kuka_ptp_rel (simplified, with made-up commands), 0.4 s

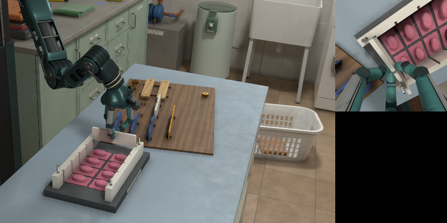R joints 36 37 90 32 -103 128, 517 -261 92, 0 -10 -99, -88 -47 5, 3, tips 0 -7 151, 13 8 153, -6 4 151. Torso joints 673. Base. Camera 984 -1466 800, -22 87 -44, 96 28 8

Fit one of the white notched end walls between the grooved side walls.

PTP_REL {A1 -0.09, A2 0.32, A3 -0.63, A4 -0.16, A5 -0.06, A6 0.01}
GRIP(0.0)
